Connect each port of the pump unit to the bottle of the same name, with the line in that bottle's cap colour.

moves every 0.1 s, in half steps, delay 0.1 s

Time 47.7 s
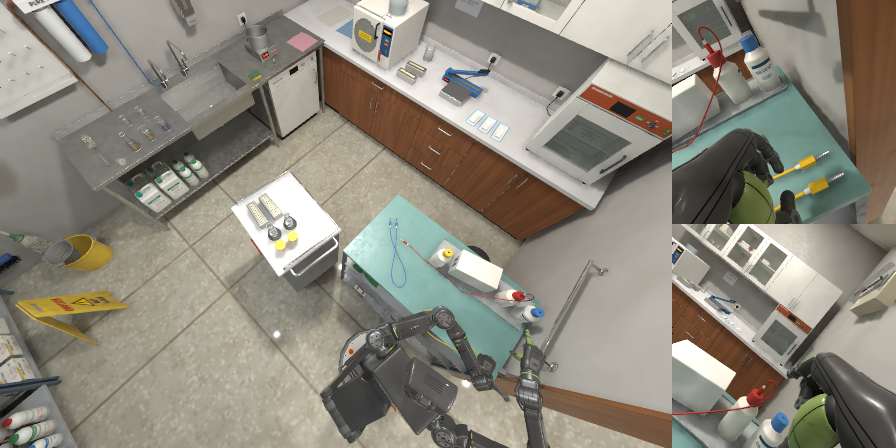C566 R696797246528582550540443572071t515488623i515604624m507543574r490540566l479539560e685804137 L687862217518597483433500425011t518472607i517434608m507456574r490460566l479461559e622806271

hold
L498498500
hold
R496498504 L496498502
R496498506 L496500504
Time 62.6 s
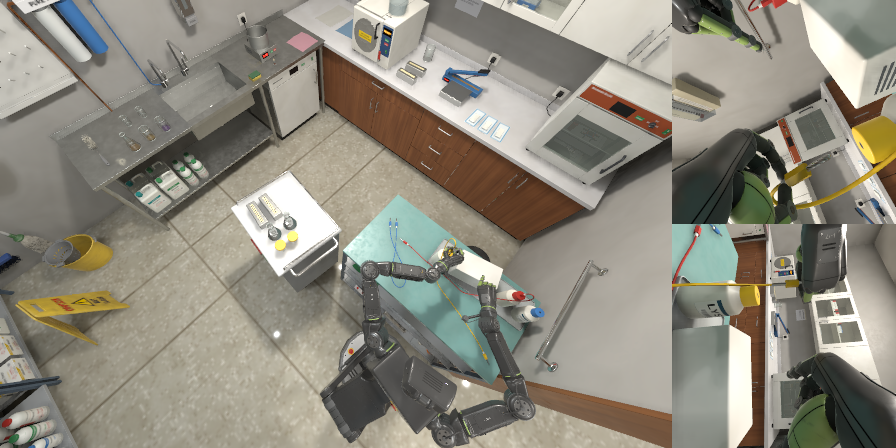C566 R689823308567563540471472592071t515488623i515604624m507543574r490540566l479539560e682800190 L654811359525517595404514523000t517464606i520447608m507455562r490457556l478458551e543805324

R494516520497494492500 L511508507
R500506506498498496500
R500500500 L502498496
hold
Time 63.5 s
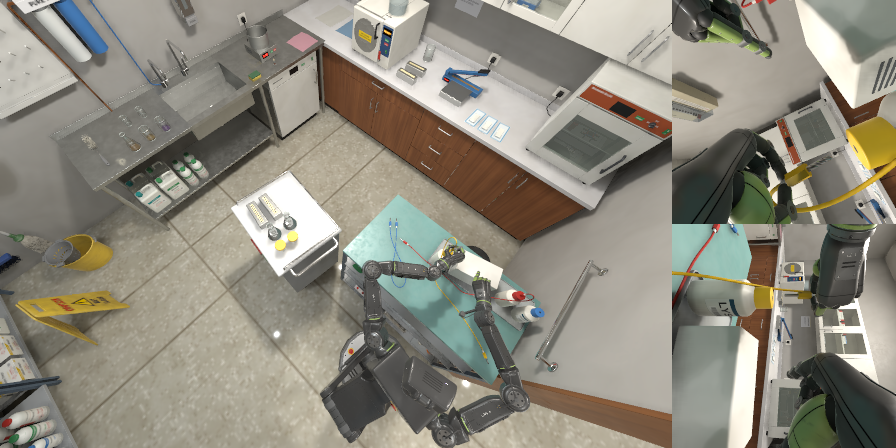C566 R689826313569560541466477591071t515488623i515604624m507543574r490540566l479539560e678800197 L656813362525517595404514523000t517464606i520447608m507455562r490457556l478458551e546806325

hold
hold
hold
hold
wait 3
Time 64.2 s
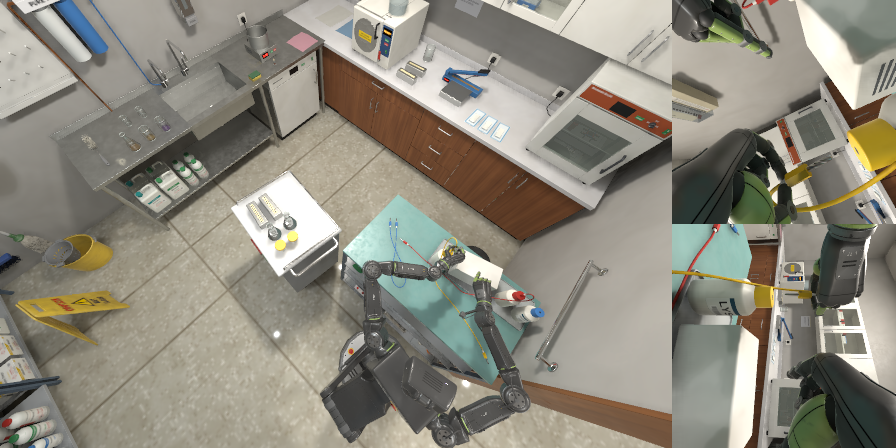C566 R689827313569560541467477591071t515488623i515604624m507543574r490540566l479539560e679800196 L657813361525517595404514523000t517464606i520447608m507455562r490457556l478458551e546806325

hold
hold
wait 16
L500500496504500500500
L502502496508500501500e502500500
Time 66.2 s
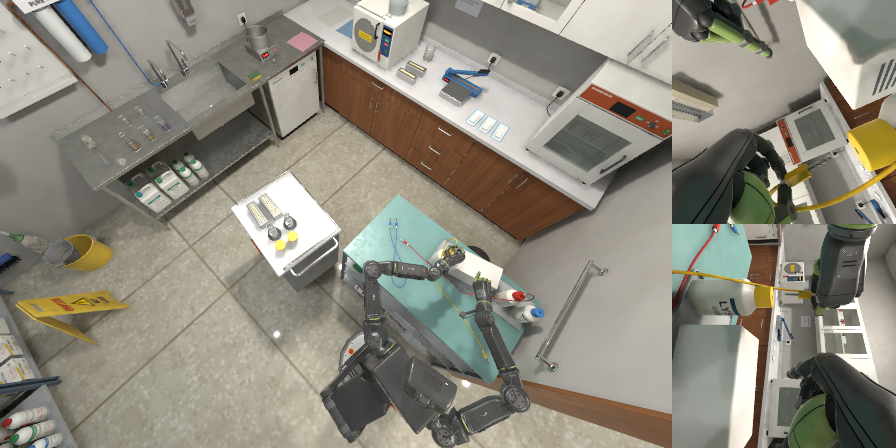C566 R689827313569560541467477591071t515488623i515604624m507543574r490540566l479539560e679800196 L657813361525517595404514523000t517464606i520447608m507455562r490457556l478458551e546806325

L502508496514500501500e504502500
L504510496520500500500
L504514496522500500500
L504512496520502500500
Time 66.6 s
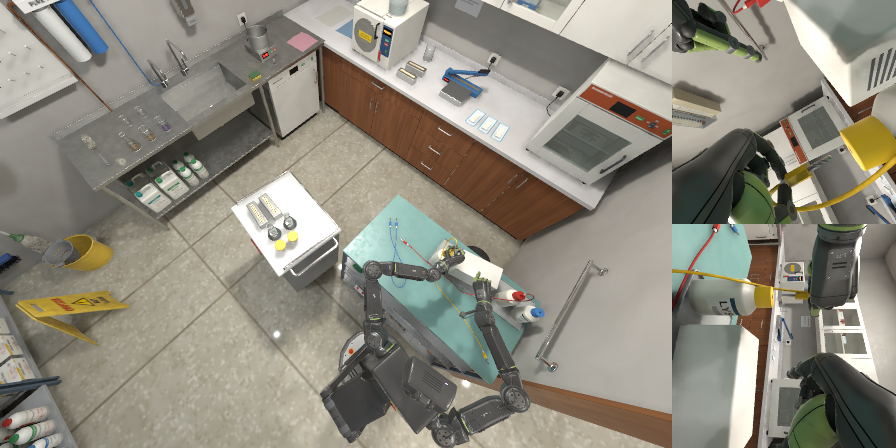C566 R689827313569560541467477591071t515488623i515604624m507543574r490540566l479539560e679800196 L657815361525508597404511524000t517464606i520447608m507455562r490457556l478458551e547807325

L502508496516502501500
L502504496510500501500
L500500496506500499500
hold
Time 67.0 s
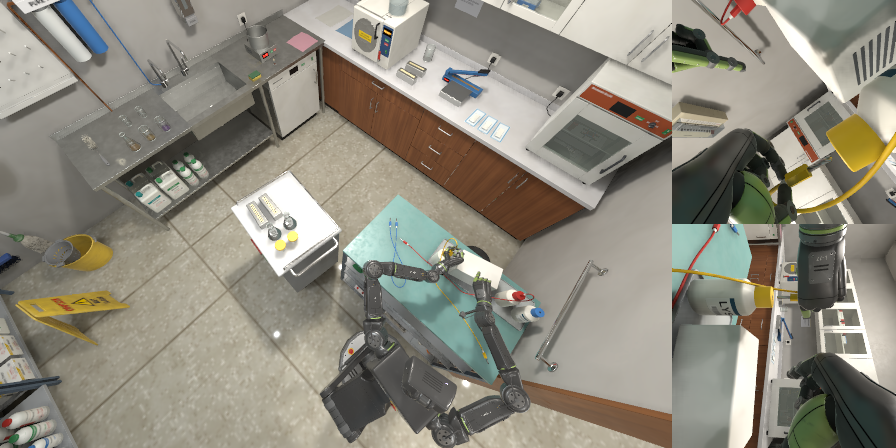C566 R689827313569560541467477591071t515488623i515604624m507543574r490540566l479539560e679800196 L658817361525496597404507526000t517464606i520447608m507455562r490457556l478458551e548810326

hold
hold
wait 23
L498500498498500500500
L498502498
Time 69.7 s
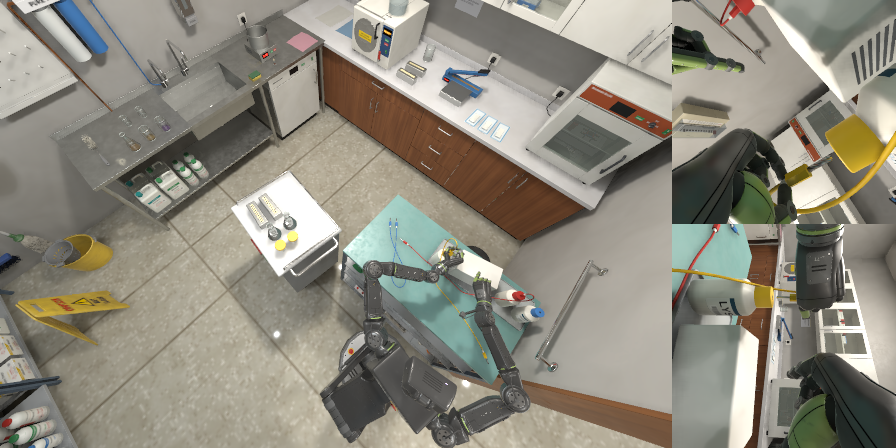C566 R689827313569560541467477591071t515488623i515604624m507543574r490540566l479539560e679800196 L658817361526495597404508526000t517464606i520447608m507455562r490457556l478458551e548810326

L498504496496500500500
L498506496494500500500
L498506498
L498508498
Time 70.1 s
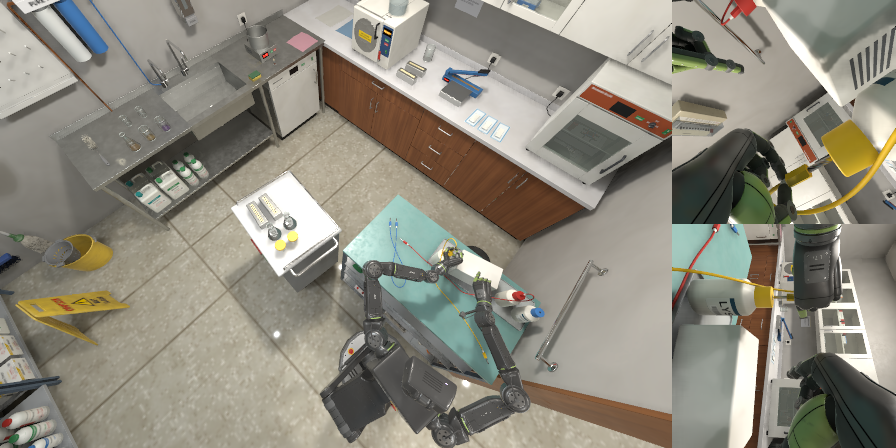C566 R689827313569560541467477591071t515488623i515604624m507543574r490540566l479539560e679800196 L658819361526499597404509526000t517464606i520447608m507455562r490457556l478458551e547811326

L498508496
L500508496
L500506498
L500504498
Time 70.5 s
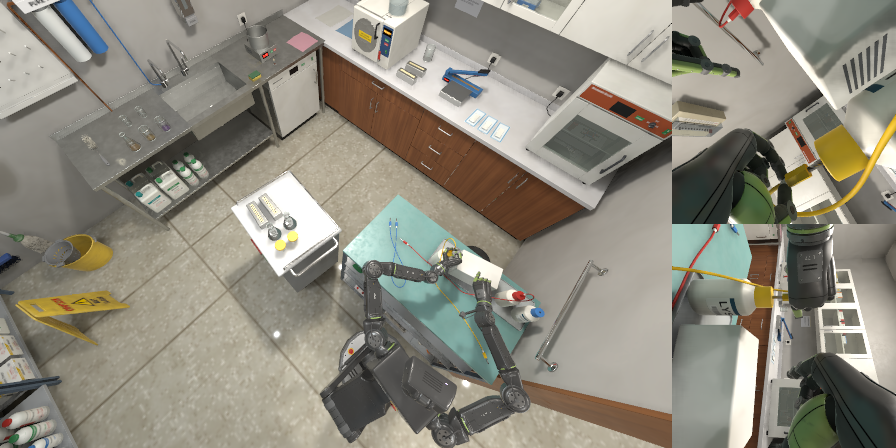C566 R689827313569560541467477591071t515488623i515604624m507543574r490540566l479539560e679800196 L658821361526499597404509526000t517464606i520447608m507455562r490457556l478458551e547812327

hold
hold
hold
L498500496
L498502496
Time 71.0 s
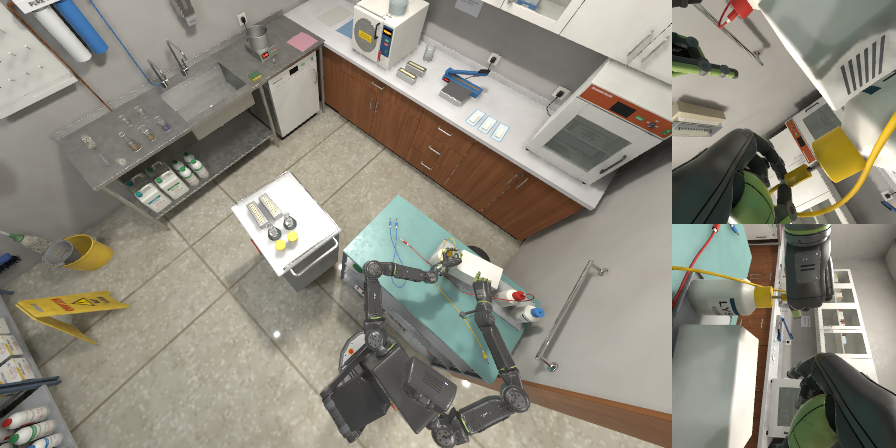C566 R689826313569560541467477591071t515488623i515604624m507543574r490540566l479539560e679800196 L658822361526499597404509526000t517464606i520447608m507455562r490457556l478458551e547812327

L500506498t502491496i501509495
L500510498t502490495i501510494
L500512498t503488494i502511493
L500514498t503487493i502513492
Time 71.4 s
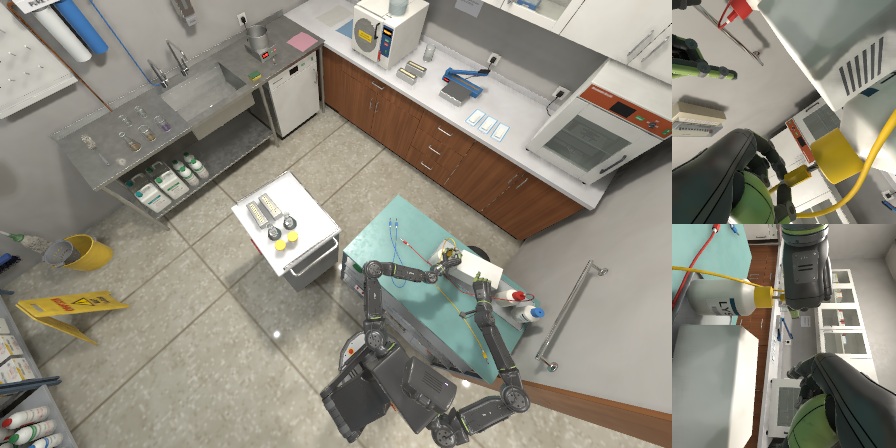C566 R689826313569560541467477591071t515488623i515604624m507543574r490540566l479539560e679800196 L658822361526498597404509526000t516463606i520446608m507455562r490457556l478458551e548813327

L498514500t503486492i502514491
L498510498
hold
L500506498
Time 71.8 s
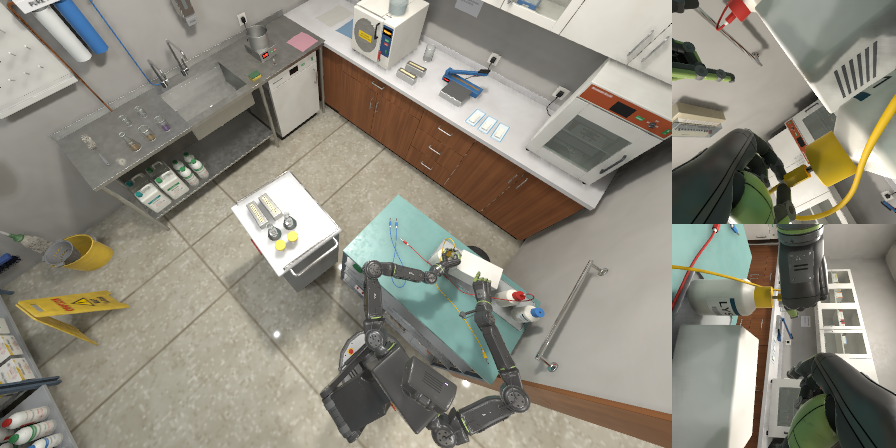C566 R689826313569560541467477591071t515488623i515604624m507543574r490540566l479539560e679800196 L658824361526498597404509526000t516463606i519447608m507455562r490457556l478458551e548814327

hold
hold
hold
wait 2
L500512498
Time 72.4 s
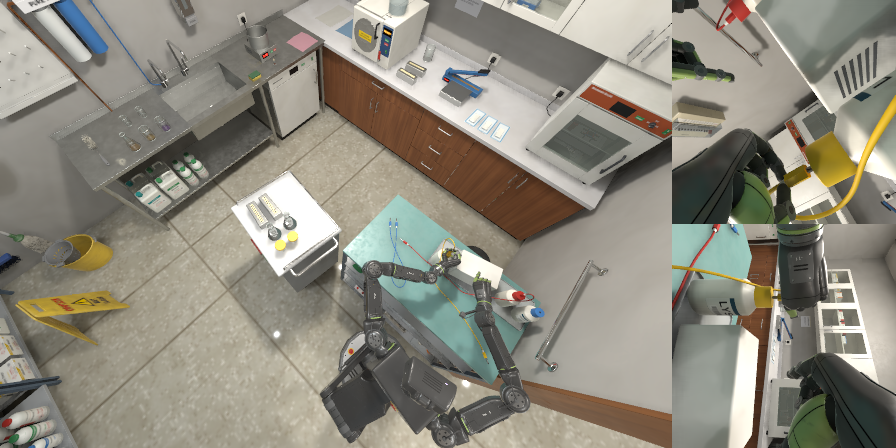C566 R689826313569560541467477591071t515488623i515604624m507543574r490540566l479539560e679800196 L658824361526499597404509526000t516463606i519447608m507455562r490457556l478458551e548814327

L500518498
L500522498
L498526500
L498532500
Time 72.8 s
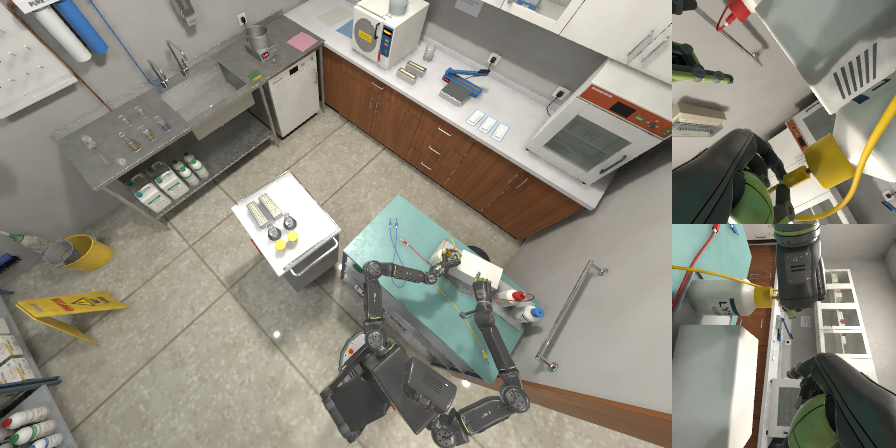C566 R689826312569560541467477591071t515488623i515604624m507543574r490540566l479539560e679800196 L658824361526498597404510526000t515463606i519447608m507455562r490457556l478458551e548814327

L500536500e506502500
L500540502e506504500
L500532500e504512502
L500526498
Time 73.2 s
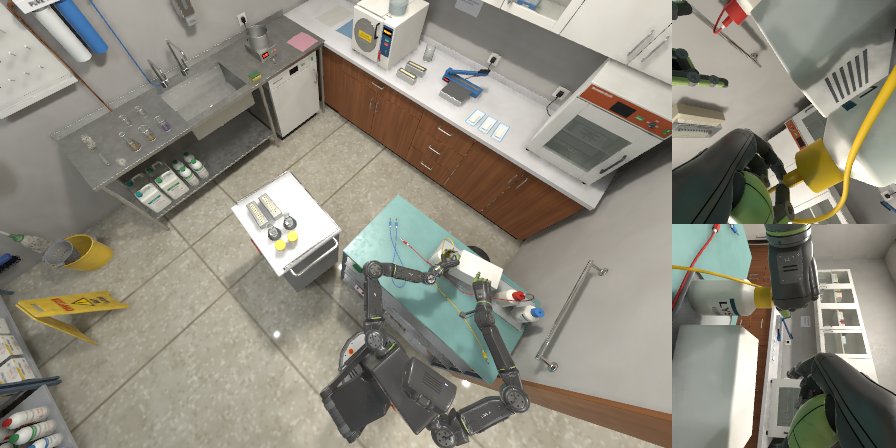C566 R689826312569560541467477591071t515488623i515604624m507543574r490540566l479539560e679800196 L658827361525498597404510525000t515463606i519446609m507455562r490457556l478458551e548815327

R500498498
hold
L500526500
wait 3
L500530500
L500532500
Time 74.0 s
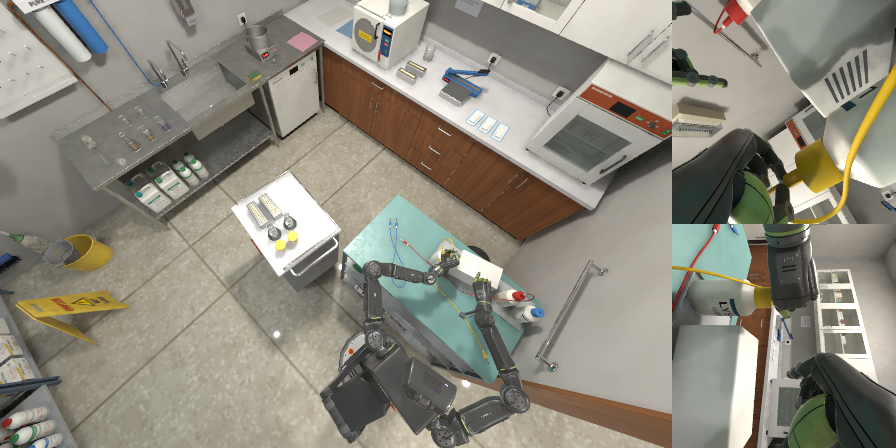C566 R689826312569560541467477591071t515488623i515604624m507543574r490540566l479539560e679800196 L657827361525498597404510526000t515463606i519446609m507455562r490457556l478458551e548815328

hold
L502532500
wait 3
L500526500
L500518500
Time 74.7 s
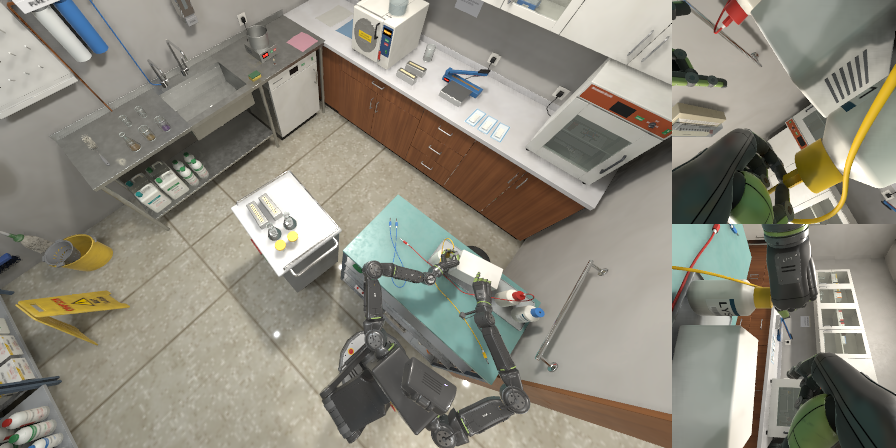C566 R689826312569560541467477591071t515488623i515604624m507543574r490540566l479539560e679800196 L657827361525497597404510525000t514462606i519446609m507455562r490457556l478458551e548816328

L502510500498500504500
L500504500
L500498498
L500492498
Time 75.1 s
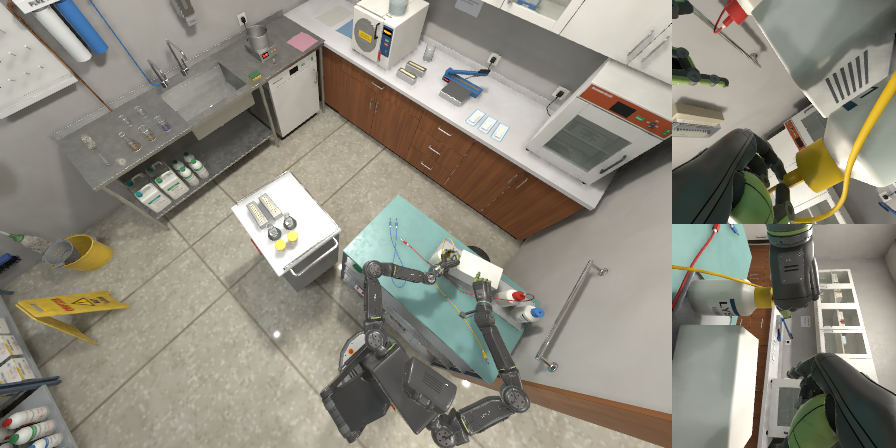C566 R689826312569560541467477591071t515488623i515604624m507543574r490540566l479539560e679800196 L658827361526499597404510525000t515462606i519447608m507455562r490457556l478458551e548815327

L500490498
L498492498t503488494i503513492
Lt502492496i502509495m500499500
Lt502491495i502510494
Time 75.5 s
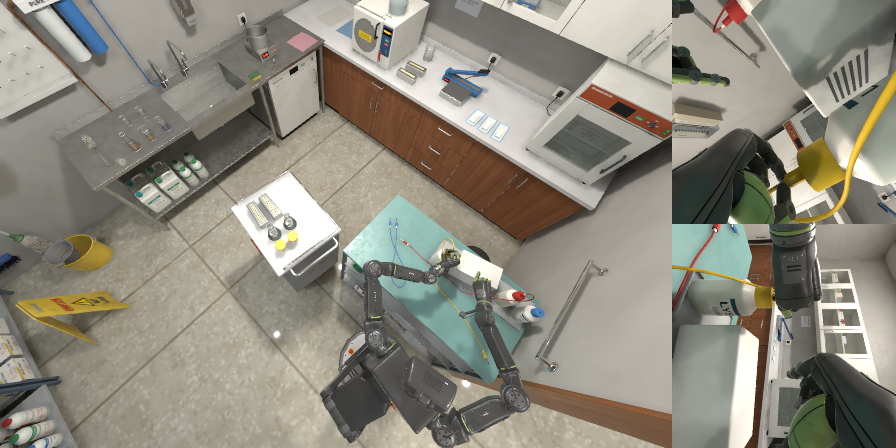C566 R689827313569560540467477591071t515488623i515604624m507543574r490540566l479539560e679800196 L658827361526499597404509525000t516463606i519447608m507455562r490457556l478458551e548814327

Lt502489494i502511493
Lt502487494i502512492
Lt502486493i502514491
Lt502486492
Lt503486492
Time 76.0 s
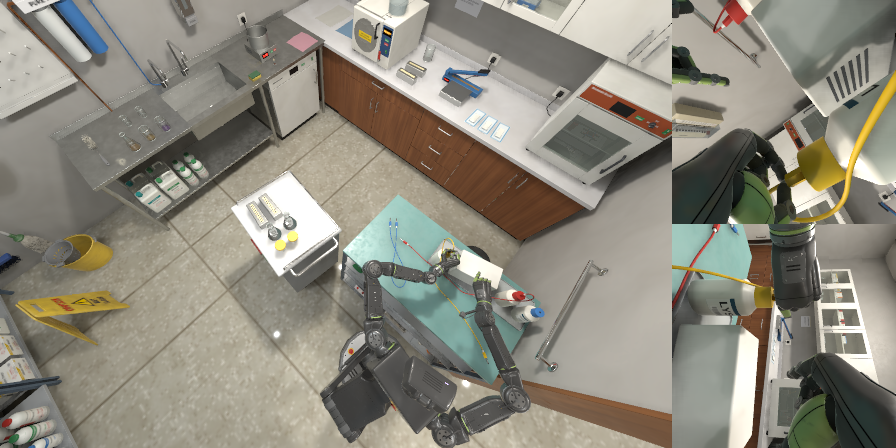C566 R689826313569560541467477591071t515488623i515604624m507543574r490540566l479539560e679800196 L658827361525499597404509525000t517463606i519447608m507454562r490457556l478458551e548814327

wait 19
Lt502487493i502512492m500501501l500500501
Lt502495497i501503496m500501505r500501502l501502502
Lt501504501i499492499m499501506r500501505l501501504
Lt500509501i498488500m499501508r500502505l501501505
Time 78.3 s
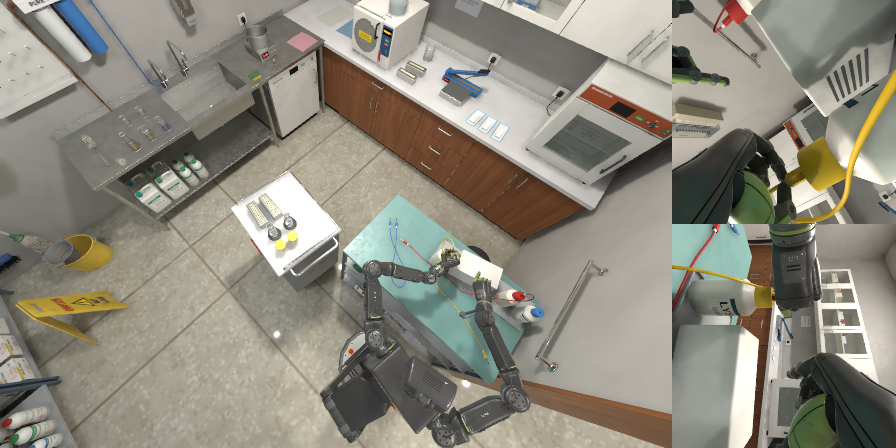C566 R689827313569560541467477591071t515488623i515604624m507543574r490540566l479539560e679800196 L658827361525499597404509525000t517463606i520447608m507455564r490457556l478459552e548814327

Lt499510501i498488500m500501508r500501504l500501504
Lt500506500i499494500m500500505l500500502
Lt500501500r500500502l500500502
Lr500500502
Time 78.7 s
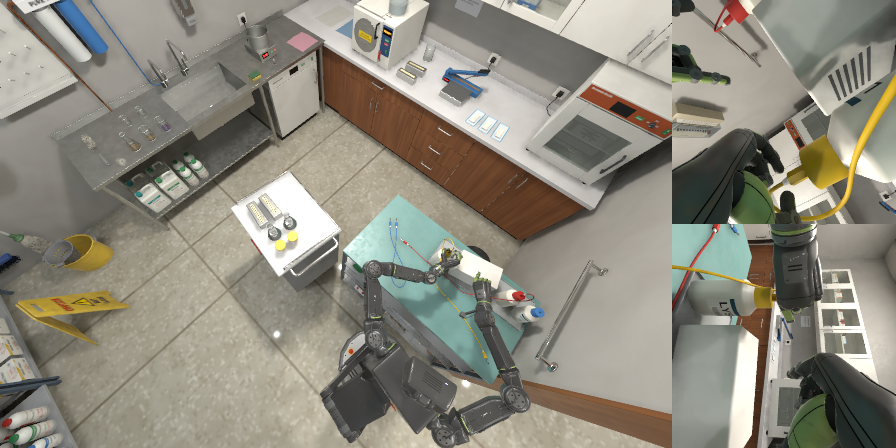C566 R689826313569560541467477591071t515488623i515604624m507543574r490540566l479539560e679800196 L658826361525499597404509525012t517472607i518434607m506457574r490459562l478460557e548814327

Lr500500502l501500502
Lr500500502
hold
Lr500501501l500501501
hold
Lr500501501
L499496492
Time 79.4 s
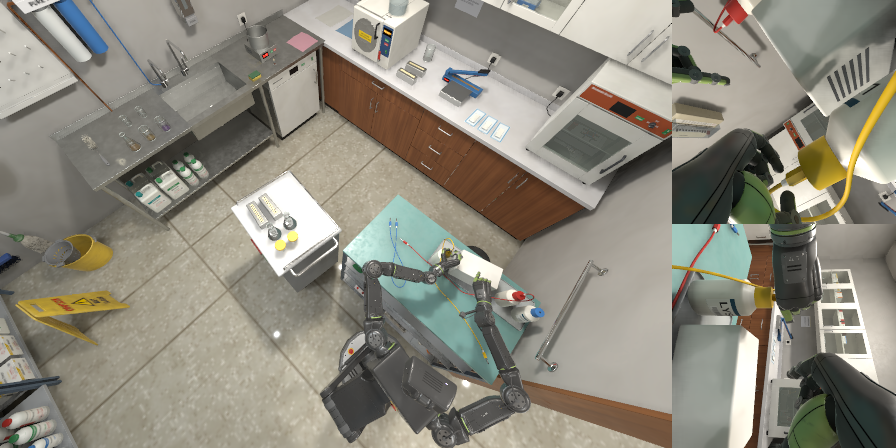C566 R689827313569560541467477591071t515488623i515604624m507543574r490540566l479539560e679800196 L658826361525499597404509525012t517472607i518434607m506456574r490459566l478461560e548814327

L495496484
L492494473
L489492459
L488492457
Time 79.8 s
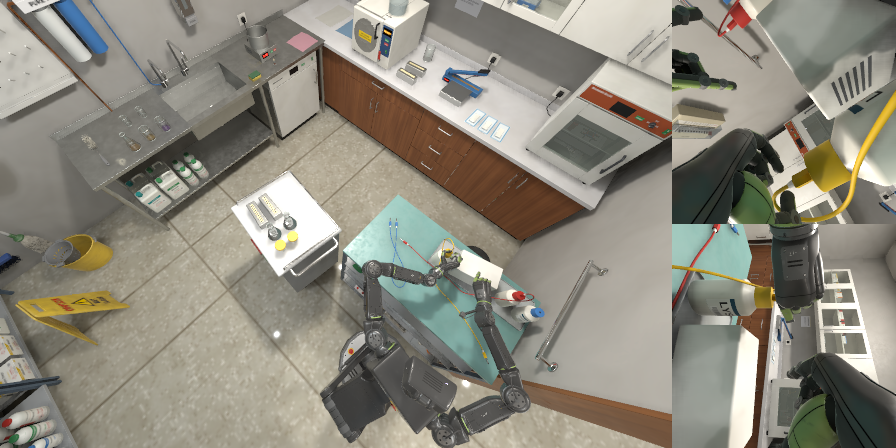C566 R689827313569560541467477591071t515488623i515604624m507543574r490540566l479539560e679800196 L656826357525499597404509525012t517472607i518434607m506456574r490460566l478461560e547814327

L491492465e498490498
L494494477
hold
hold
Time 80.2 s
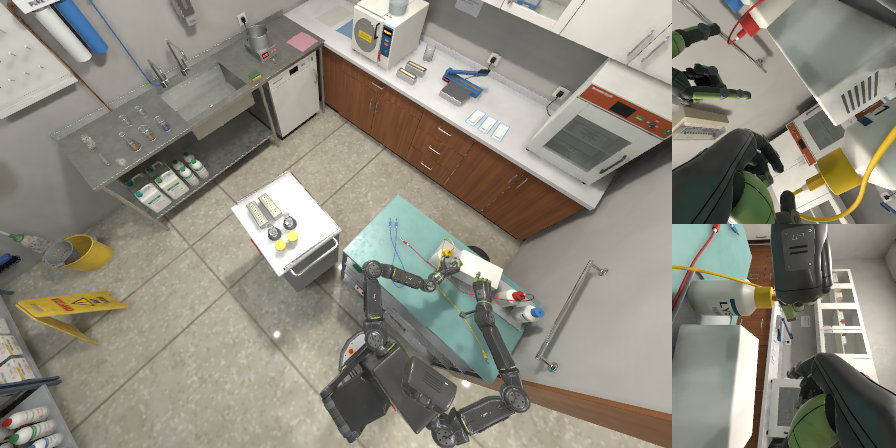C566 R689826312569560541467477591071t515488623i515604624m507543574r490540566l479539560e679800196 L655825351526499597404509526012t517472607i518434607m506456574r490460566l478461560e547813327

hold
hold
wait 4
L495492486
L488484473
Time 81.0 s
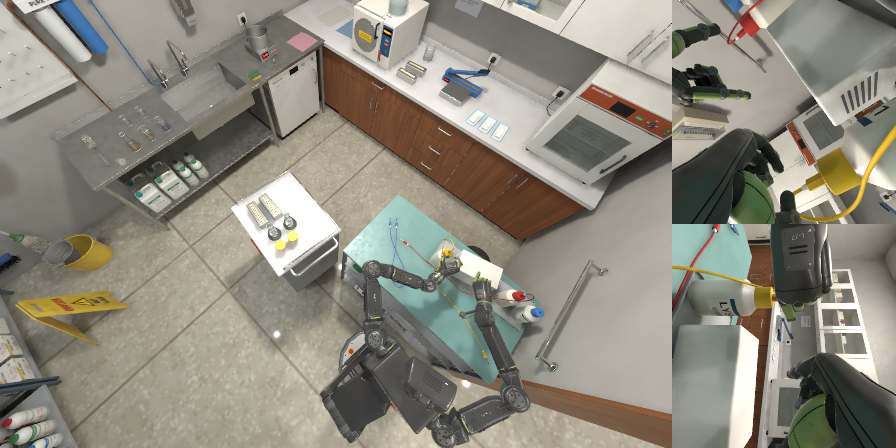C566 R689826313569560541467477591071t515488623i515604624m507543574r490540566l479539560e679800196 L655825351525499597404509525012t517472607i518434607m506456574r490460566l478461560e547813327

L481476458
L476470448
L480474454
L487482469
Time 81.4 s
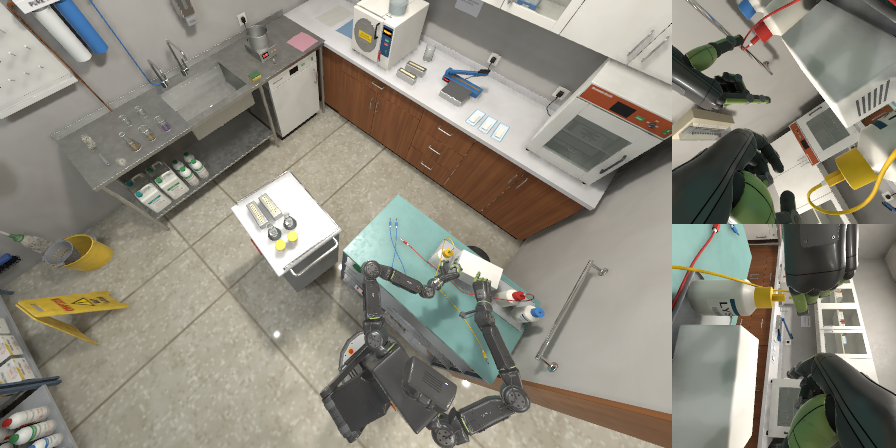C566 R689826313569560541467477591071t515488623i515604624m507543574r490540566l479539560e679800196 L651820342526499597404509526012t517472607i518434607m506456574r490460566l478461560e545811326

L493492485
L499496494
hold
hold
hold
